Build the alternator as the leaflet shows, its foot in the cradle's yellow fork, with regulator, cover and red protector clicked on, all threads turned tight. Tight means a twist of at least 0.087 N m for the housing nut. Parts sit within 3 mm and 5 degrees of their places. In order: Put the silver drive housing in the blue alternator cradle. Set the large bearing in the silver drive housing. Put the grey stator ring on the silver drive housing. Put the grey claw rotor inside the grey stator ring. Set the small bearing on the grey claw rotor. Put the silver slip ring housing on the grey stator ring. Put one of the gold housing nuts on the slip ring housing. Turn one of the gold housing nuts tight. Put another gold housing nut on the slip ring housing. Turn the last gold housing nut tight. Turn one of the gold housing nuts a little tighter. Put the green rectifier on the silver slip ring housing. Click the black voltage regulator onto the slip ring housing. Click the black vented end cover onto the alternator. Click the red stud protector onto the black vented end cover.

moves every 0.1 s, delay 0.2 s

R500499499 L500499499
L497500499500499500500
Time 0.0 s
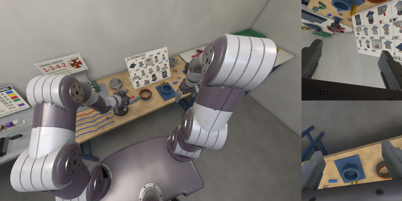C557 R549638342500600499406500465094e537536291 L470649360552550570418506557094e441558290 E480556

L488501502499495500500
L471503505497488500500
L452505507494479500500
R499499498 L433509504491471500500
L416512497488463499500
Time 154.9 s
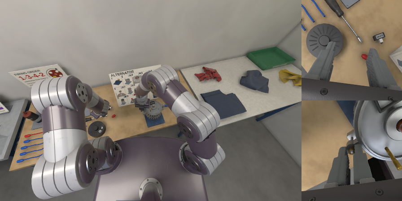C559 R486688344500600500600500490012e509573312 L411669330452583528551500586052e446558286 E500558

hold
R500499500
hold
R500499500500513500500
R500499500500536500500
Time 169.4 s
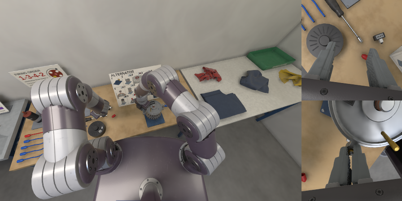C559 R486688344500600500566500425009e509573312 L411669330452583528551500586052e446558286 E500558

R502499499500557500500
R502499498499557500500
R502499498499557500500
R502499497499557500500
R502499496499556500500
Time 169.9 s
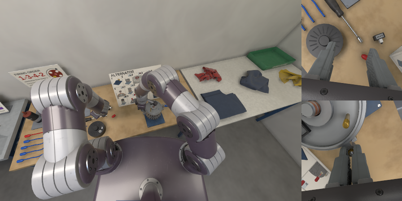C559 R486688344499600500477500403009e510573312 L411669330452583528551500586052e446558286 E500558

R502499496499556500500
R501499496499557500500
R501499496499557500500
R500499496499557501500
R500499496499557501500
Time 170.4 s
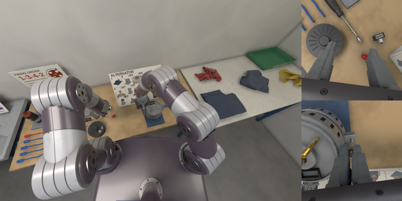C559 R486688344500600501404501472009e509573311 L411669330452583528551500586052e446558285 E500558

R499500496499557501500
R499500496499557501500
R498500496499557501500
R498500496499557501500
R497500497499557501500
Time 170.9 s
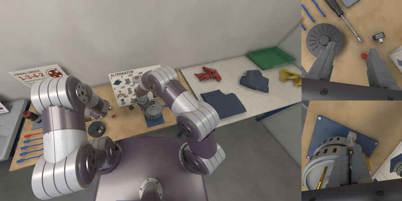C559 R486688344501600501428500570009e509573312 L411669330452583528551500586052e446558286 E500558

R497500497500553501500
R497500498500534501500
hold
hold
hold
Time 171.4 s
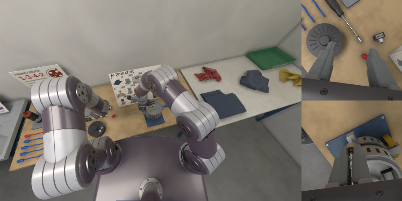C559 R486688344501600500502500600010e509573312 L411669330452583528551500586052e446558286 E500558

R498500498500520501500
R498500498500536501500
R498500498500527501500
R499500498500510501500
hold
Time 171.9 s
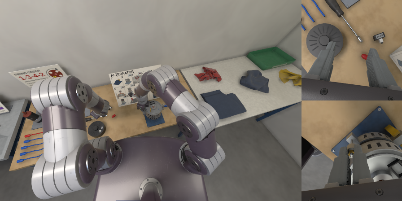C559 R486688344500600500533500594010e509573312 L411669330452583528551500586052e446558286 E500558

hold
R500500498500500500510
R500500498500500500506
hold
hold
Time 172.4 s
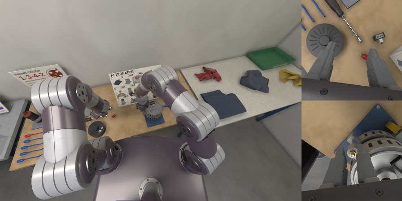C559 R486688344500600500537500593020e509573312 L411669330452583528551500586052e446558286 E500558

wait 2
R502487499500498500500
R505475501500496500500
R511467508500492500500
R518468517500487500500
R524479530500484500500
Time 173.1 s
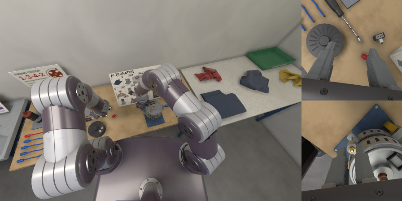C559 R487683344500600500534500594016e511569310 L411669330452583528551500586052e446558286 E500558

R527492539500484500500
R528499540500484500500
R529500535500483500500
R530500520501482499500
R531500503501482499503
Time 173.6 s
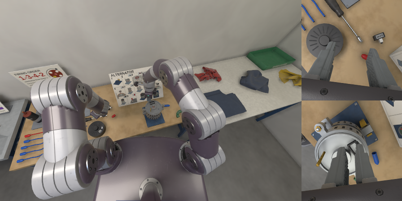C559 R499674360499600500508500600016e520567316 L411669330452583528551500586052e446558286 E500558

R531499487501482500500
R531500476500483500500
R530504473500483499500
R528509475500483499500
R520518484500487499500
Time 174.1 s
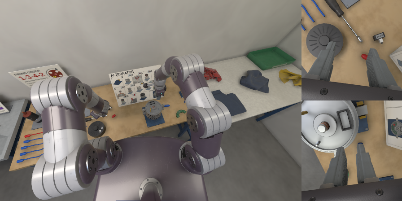C559 R515675361499600500475500597019e529565317 L411669330452583528551500586052e446558286 E500558

R512524495500491500500
R505518500
hold
hold
hold
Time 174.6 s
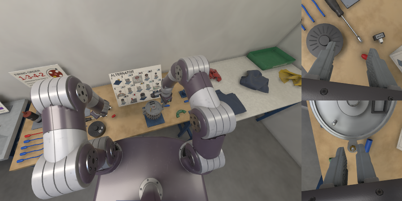C559 R524684354499600500455500590019e532567318 L411669330452583528551500586052e446558286 E500558

hold
R501499499
hold
hold
R501499499
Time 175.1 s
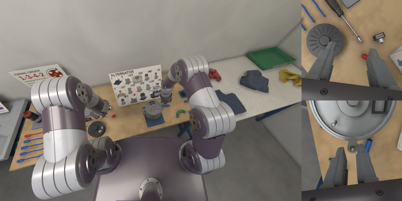C559 R524684354500600500456500590019e532567318 L411669330452583528551500586052e446558286 E500558

hold
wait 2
R501504500
R502509501
R502510501
R501509500
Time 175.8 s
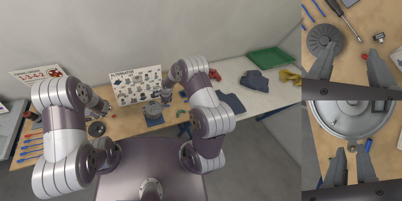C559 R524685354500600500456500590019e533569319 L411669330452583528551500586052e446558286 E500558

hold
R500501498
hold
hold
R501499499500500499481
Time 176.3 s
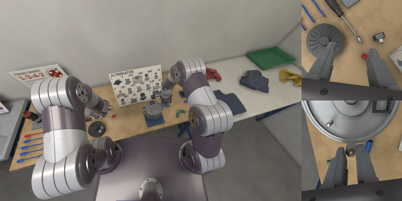C559 R524688355500600500456500590019e532571320 L411669330452583528551500586052e446558286 E500558

hold
hold
hold
hold
hold
R500500499500523501500
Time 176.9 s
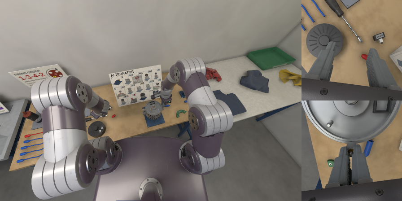C559 R524688355500600500455500590009e532571320 L411669330452583528551500586052e446558286 E500558

R500500499500547501500
R500500499500556500500
R500499500500553500500
R500499500500534500500
hold
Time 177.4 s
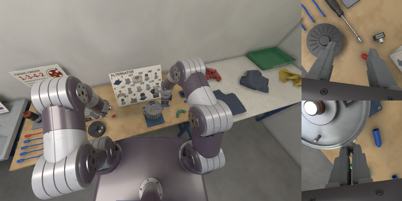C559 R524688355500600499526500597010e532571320 L411669330452583528551500586052e446558287 E500558

hold
R501499500501501500500
hold
hold
R501499500500519500500
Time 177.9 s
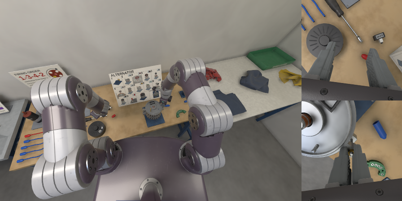C559 R524688355500600500537500593010e532571320 L411669330452583528551500586052e446558286 E500558

R501499500500535500500
R500499501501528500500
hold
hold
R501499501
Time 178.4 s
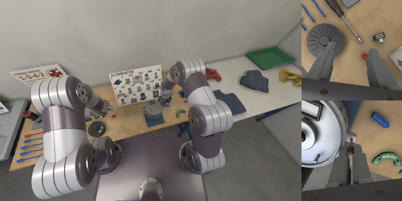C559 R524688355500600499566500575010e532571320 L411669330452583528551500586052e446558287 E500558

R501499501501500500510
R501499501501500500506
hold
hold
hold
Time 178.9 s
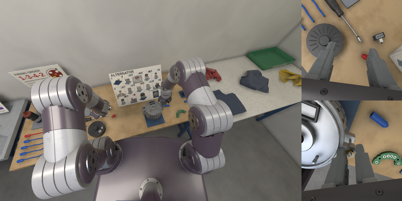C559 R524688355500600500567500574017e532571320 L411669330452583528551500586052e446558286 E500558

hold
R502486500502504502500
R503474501504510504508
R507471501508517506500
R511477500510522508512
R516486501511524508500
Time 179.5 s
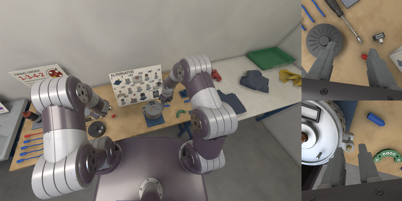C559 R525680355495600507577499564024e535564315 L411669330452583528551500586052e446558286 E500558

R519494502511525506510
R522498502510525504500
R524499501510526503500
R526499500509526502500
R528499499508527501500
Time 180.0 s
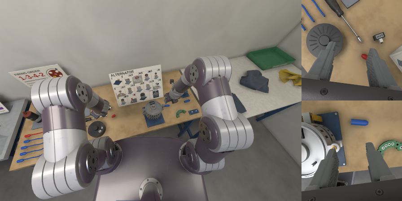C559 R535676356493595530597500523046e542560306 L411669330452583528551500586052e446558286 E500558

R529499499506528500500
R530500499503528500500
R530501498501527499500
R529504497500528499500
R525514497500528500500
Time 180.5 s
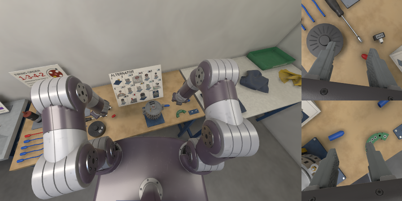C559 R549676357508592538597501477046e545560305 L411669330452583528551500586052e446558287 E500558

R521526497499528500500
R518536497499528500500
R516542497500528499500
R516546497502528497500
R515545497503527496500
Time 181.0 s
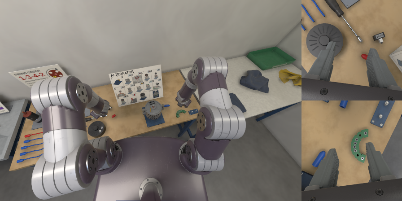C559 R562691355528592526569500427046e546571320 L411669330452583528551500586052e446558286 E500558

R513538497503522496500
R509528497503516496500
R504515498502509497500
R501505499
hold
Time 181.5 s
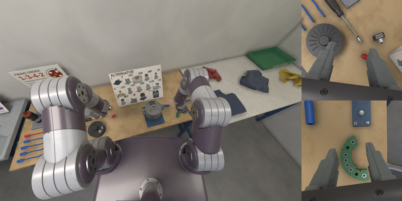C559 R569708354542589517539500408046e545588327 L411669330452583528551500586052e446558286 E500558

hold
hold
hold
R499500500
hold
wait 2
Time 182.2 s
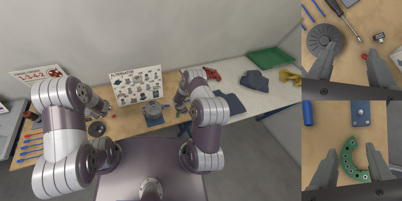C559 R568709354542589518539500408046e544590328 L411669330452583528551500586052e446558286 E500558

R496507503
R493515506e495517501 Le500500501
R492519507500499500500
R493519506
R495517503
R498515501
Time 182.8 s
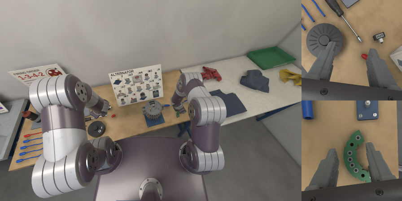C559 R566715357542589518539499408046e542595329 L411668330452583528551500586052e446557286 E500558

R499508500
R500502499
hold
hold
hold
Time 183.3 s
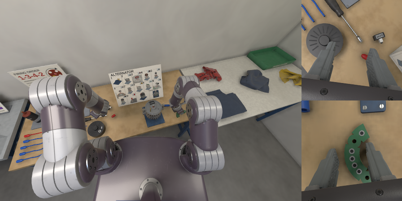C559 R565720358542589518540500408046e541601330 L411668330452583528551500586052e446557286 E500558

R500499499500500501460
R500499499500500501460
R500499499500500500460
hold
hold
hold
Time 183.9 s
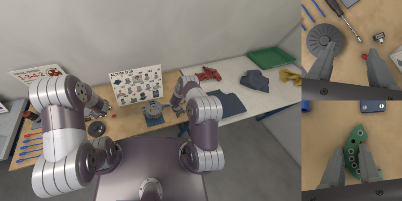C559 R565720358542589518540500408026e541601330 L411668330452583528551500586052e446557286 E500558

R498486499500495500500
R496471499500489500500e500474484
R492462498500482500500e501467473
R488459497500476500500e502464469
R486458498499472501500e504463469
R486457498498471501500e506461473 Le500500500
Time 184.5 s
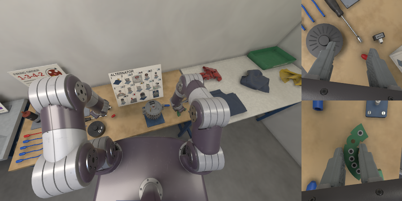C559 R562708357537589526557500418026e542587320 L411667330452583528551500586052e446557286 E500558

R486457497497472502500
R485456497496472502500
R485456496496472502500
R484457495496472502500
R482463495497471501500
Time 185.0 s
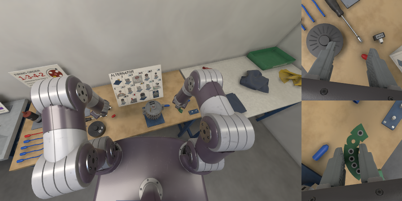C559 R555688357520591536588500453026e544571309 L411669330452583528551500586052e446558286 E500558

R480472495498471500500
R478483494499471500500
R475492493500471501500
R473497492501471501500
R473498491502471501500
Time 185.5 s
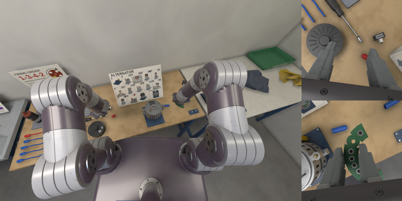C559 R545672354499593537600499503026e546557299 L411669330452583528551500586052e446558286 E500558

R473498491503471501500e499511482
R473498492503471502500e499507491
R473498492503471503500e499504497
R473498492504472503500e499502502
R473499491503472503500e498501507
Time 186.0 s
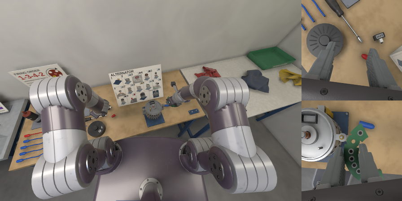C559 R529670350477591533582500557026e545561290 L411667330452583528551500586052e446557286 E500558

R473499490502471502500e497500513
R475499490501471502500
R476499490500471501500
R477499490500471500500
R478498490500471500500
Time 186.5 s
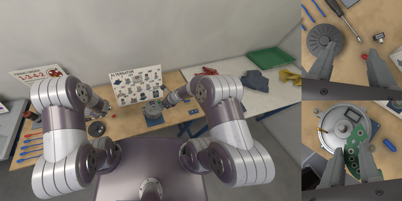C559 R515671345459589519542500591026e543563295 L411669330452583528551500586052e446558286 E500558

R479499490500472501500
R482500491500476501500
R490500494500485500500
hold
R500498499
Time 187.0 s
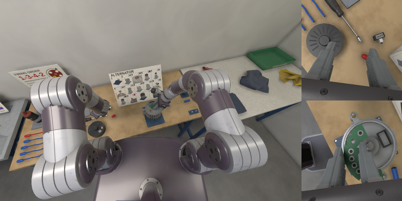C559 R505671340455589497495501600026e539565300 L411669330452583528551500586052e446558286 E500558

hold
hold
hold
R500504499
R499508499
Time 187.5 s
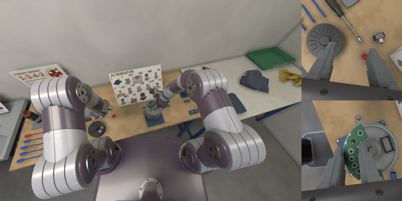C559 R504671340455589497493501600026e539565300 L411669330452583528551500586052e446558286 E500558

R500509499
R500508499
R501505499
hold
hold
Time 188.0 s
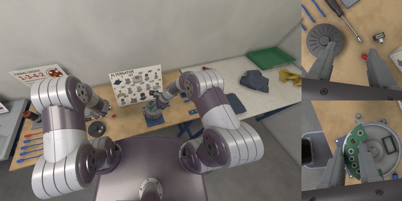C559 R504675340455589496493501600026e538567302 L411669330452583528551500586052e446558286 E500558

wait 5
R501504499
R501510499
R501513499
R501513499
R501513499
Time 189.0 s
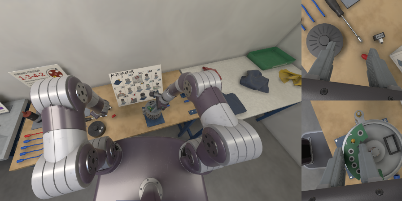C559 R504679340455589496493501600026e538570304 L411669330452583528551500586052e446558286 E500558

R501511499
R501506499
hold
hold
hold
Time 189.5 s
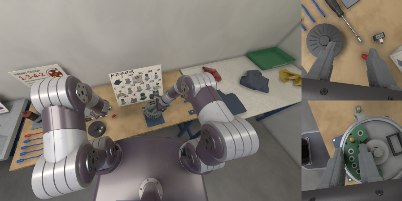C559 R504684340455589497493500600026e538574306 L411669330452583528551500586052e446558287 E500558

R501502499500500500510
R501502499500500500508
hold
hold
hold
hold
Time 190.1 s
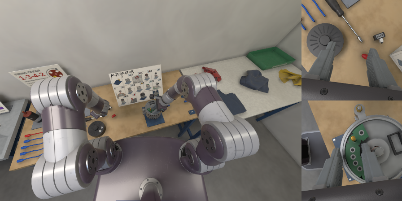C558 R504684340455589497493500600033e538574306 L411668330452583528551500586052e446558287 E500558

hold
R500490500 L499509509500497499500
R503480500500502500500 L497519518499493498503
R514479499500507501500 L495527526499489498500
R525483498500512501500 L495531530500487498500
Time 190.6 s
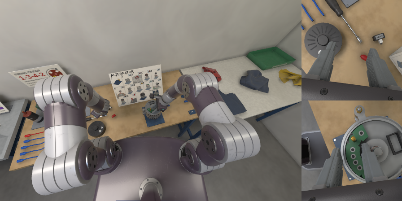C559 R505680340455589498495500600034e538570304 L410673334452584525546500589055e445561293 E500558

R533489497500516502500 L496533531500487497500
R537494495500517502500 L496533531500487497504
R538496495500518502500 L495534532500487497500
R537496496500518501500 L495534533500487497500
R538496496500518501500 L495533532500487497500
